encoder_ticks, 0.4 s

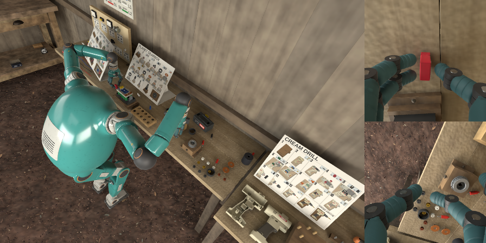R joints 114 138 -57 119 124 -111 -8, 258 -468 228, 0 0 -100, 90 43 0, 39, tips 0 -13 146, 12 74 147, -12 13 146. L joints 79 94 -40 134 -81 91 54, 382 283 35, 0 0 -100, 99 -14 0, 22, tips 0 21 146, 12 -19 146, -12 -19 147. Torso joints 356. Base. Camera -307 -892 1075, 56 40 -73, 68 -73 11
3349,3622,1400,3403,3454,780,1952,39,0,-13,146,12,74,147,-12,13,146,2943,3119,1591,3569,1125,3079,2664,22,0,21,146,12,-19,146,-12,-19,147,356,0,0,2048

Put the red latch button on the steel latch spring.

3349,3622,1400,3403,3454,780,1952,39,0,-12,146,12,73,147,-12,13,146,2944,3119,1591,3569,1126,3079,2665,8,0,13,146,12,-12,146,-12,-11,147,356,0,0,2048
